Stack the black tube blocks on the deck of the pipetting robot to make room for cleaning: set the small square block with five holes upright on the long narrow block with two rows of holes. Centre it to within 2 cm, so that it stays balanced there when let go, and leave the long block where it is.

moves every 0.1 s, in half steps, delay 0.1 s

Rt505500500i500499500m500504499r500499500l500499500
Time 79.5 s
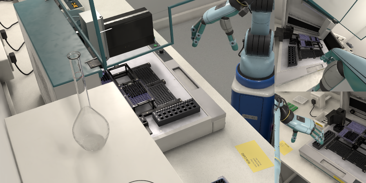C538 R549695564500600500407500536114t518487647i525624648m505625649r485625645l467623622e612655659

Rt506504501m500508499r500490502l499491504
Rt503517503i500498500r498487502l497489505
Rt499529504r495487502l497489505
Rt498528503r495487501l497489504
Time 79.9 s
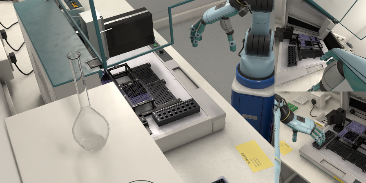C538 R549695564500600500407500536111t522498649i525622649m505632648r484614647l464613627e612655659

Rt500527500i500499500m500501500r498487501l498488503
Rt502524498i500499501r500487500l498488503
Rt502518498i500499501r502488499l499488502
Rt502512498i500501500r502488499l499488501
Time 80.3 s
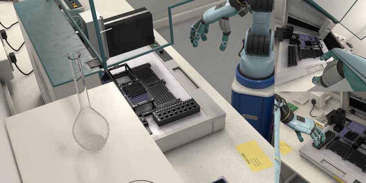C538 R549695564500600500407500537077t522533650i525622649m505633648r481598647l461598631e612655659

Ri500501500r502488498l500488501
Ri500501500r501488498l502489500
Rt500502499r501488497l504490500
Ri500501500r501488497l504490499
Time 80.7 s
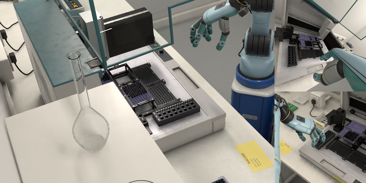C538 R549695564500600500407500536069t524541649i525622649m505633648r483582645l462583632e612655659

Ri500500499r502489496l504490499
Ri500501500r502489496l504490498
R498500499i500503499r502489495l504490498
R488506493500496500500r501490495l504491497
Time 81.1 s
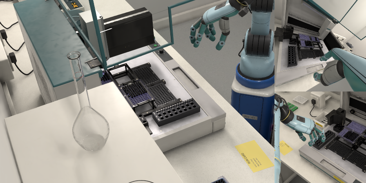C538 R549695564500600500407500536066t524542648i525620650m505633648r485567640l467570630e612655659

R471512482503492499500t500499501r501490494l504491497
R447524467504484500500r501490494l504491496
R425534453506478501500r502491494l504491496
R406544442507472499500r502491493l503491495
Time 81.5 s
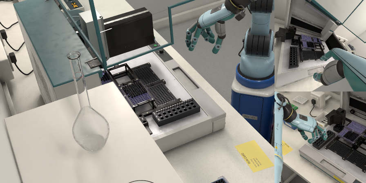C538 R544697561500600502405500531069t524541649i525622649m505633648r487554632l472558626e611656656

R395548437507468499500r501491493l503491495
R388552433507466499500r501492492l503492495
R387552432506466501500r501492492l504492494
R386554429508466502500r501493492l505493494
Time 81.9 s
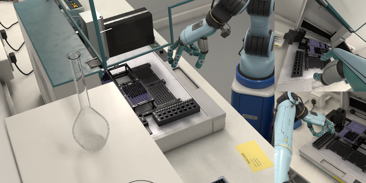C538 R527705551501600507401500514069t524541649i525622649m505633648r488543623l475546620e604660646

R386552429508466502500r501493492l505494494
R386554429508466502500r501494491l504493493
R388552430506466501500r501494491l504495494
R392550435506468501500r501494491l504496495
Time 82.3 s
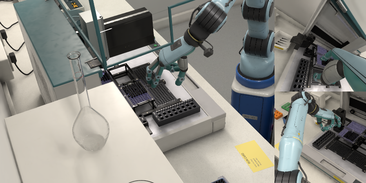C538 R508713539499599512400499495069t524541649i525622649m505633648r490534612l478538612e593666634

R404544442504470500500r500495491l504498496
R424534455504476502500r500496491l503499496
R445524468502482501500r500497493l503500497
R469512481r500498494l503500497
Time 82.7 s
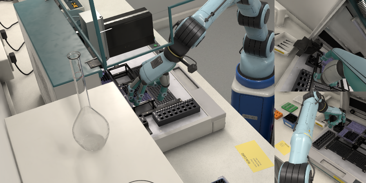C538 R493720530497599515402500479069t524541649i525622649m505633648r490529603l478533606e583675624

R487506491r500499495l503500497
Rr500500495l503500497
Rr500500496l504500497
Rr500500496l504501497
R500500500r500500496l503501497
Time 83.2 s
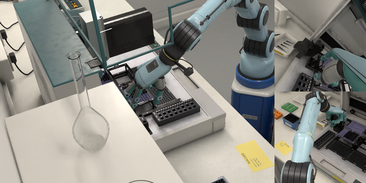C538 R490721528496599515403500476069t524541649i525622649m505633648r491528596l479532600e580677622

Rr499501496l503501497
Rr499501496l503500497
Rr499501496l503500496
Rr500501496l503500496
Rr500501497l503501496
Rr499501497l503501496
R495504497502500501500r499502497l503501496
R486508492503500504500r499502497l503500496
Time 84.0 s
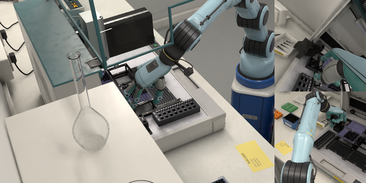C538 R490721528496599515403500476069t524541649i525622649m505633648r491530587l479532592e580677622

R474522486504500505500r499502497l503500496
R465538481505500507500r499502497l503501496
R467548482505500507500r499502497
R479554489r499502497l502501497
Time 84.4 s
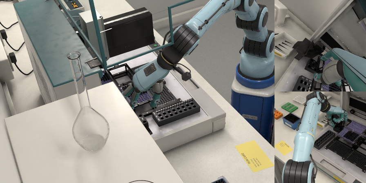C538 R487724526494598517403498476069t524541649i525622649m505633648r490533582l479532588e578680619

R491548495r499502497l502501496
R498544499r499502497
R500540500r500502498l502501496
R500534500r500502498l502501496
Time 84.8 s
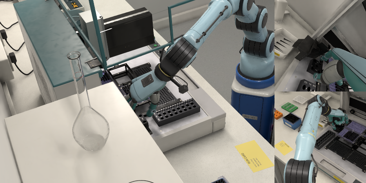C538 R484733525492598519403497476069t524541649i525622649m505633648r490536578l478533584e577682617

R500526500r499502498
Rr499502498l502501497
Rr499502498l502501497
Rr499503498l502501497
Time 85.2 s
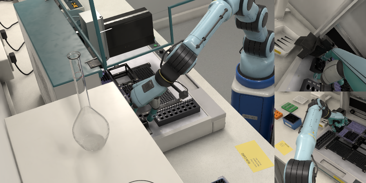C538 R484737525492598518403497476069t524541649i525622649m505633648r489538575l478534581e577682617

Rr499503498l501501497
Rr499503498l501502497
Rt501509498i501505498r500503498l501502497
Ri501499500r500503498l501502497
Ri502487503l501502497
Rt500506498l501502497
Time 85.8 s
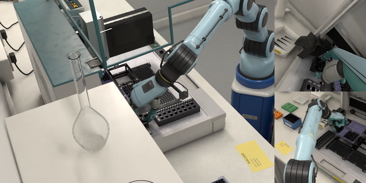C538 R484738525492598518403496476063t524547648i525622649m505633648r489544571l477537575e577682617

Ri502487503l501502497
Rt500510497i502487503l500502497
Rt500513496i501487502l500502497
Rt500516495i499487502l500502497
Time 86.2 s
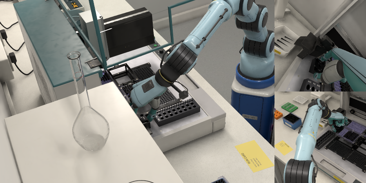C538 R484737525492598518403496476063t523542649i528613652m505633648r489545570l477539571e577682617

Rt501518495i497487502l500502497
Rt502520494i495487502
hold
hold
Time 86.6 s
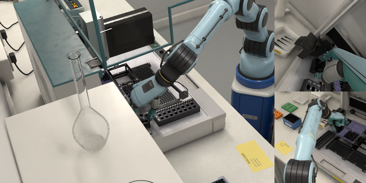C538 R484737525492598518403496476062t522544649i527615651m505633648r489545570l476542568e577682617

R500490500t504505498l500502498
R500476500t505504499
R500456500t506504498l500502498
R504440502t504508498l500502499
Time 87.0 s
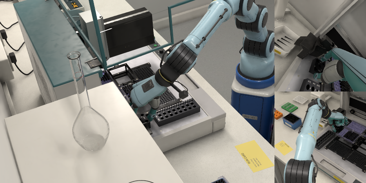C538 R484737525492598519403497476064t524540650i525610652m505633648r489545570l475543566e577682617

R519436508500502500500t500512497i499490501
R539446512500504500500t496518495i499490501
R570462522500506500500
R595476531500508500500
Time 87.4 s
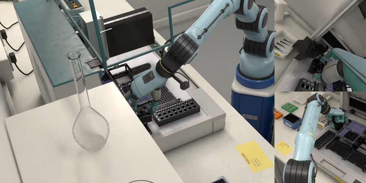C538 R486728526492598519403497477064t526539650i524608652m505633648r489545570l475545565e578681618

R613490536500510500500
R615498539500510500500
R611502535500510500500
R597506532501508498500
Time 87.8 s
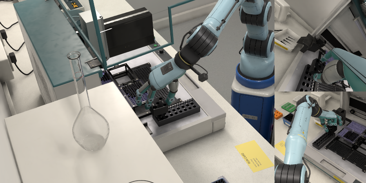C538 R503725531493598519402496481063t523540650i524609652m505633648r489545570l475545565e589672625

R570514522501506498500
R543518514501504498500
R519516508
hold
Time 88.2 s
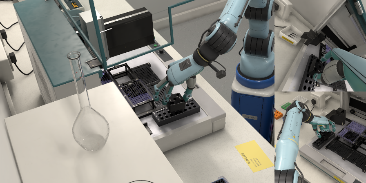C538 R516727535494598519401496485063t523540650i524609652m505633648r489545570l475545565e596668631

R504500502
hold
hold
hold
hold
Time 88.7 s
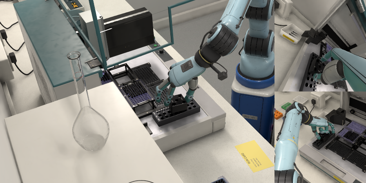C538 R517728536494598519401497486063t523540650i524609652m505633648r489545570l475545565e596667632

R498502499500496500500
R496506498500492500500
R494510499500490500500
R496510500499490502500
R496510500499490502500
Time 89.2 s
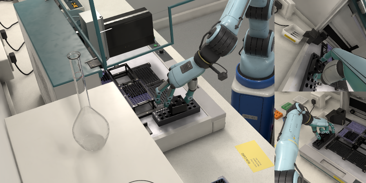C538 R516729536494598519402497482063t523540650i524609652m505633648r489545570l475545565e596667632

R496508498499492502500
R498506499500494500500
hold
hold
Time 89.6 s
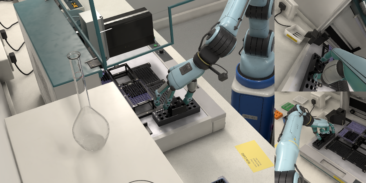C538 R516731535492598519403496477063t523540650i524609652m505633648r489545570l475545565e596667633

hold
R499500502t503492500i500497501
Rt509488499i501513497
Rt512493497i502513497
R500502500t507491498i502513497
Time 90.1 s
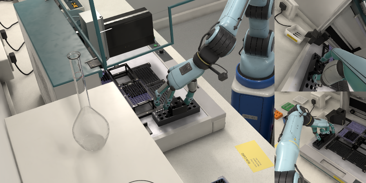C538 R515731536492598519403497477070t526534649i524611652m505633648r489545570l475545565e596667634

Rt496490500i502512496
Rt492493501
Rt493498501
Ri500507497
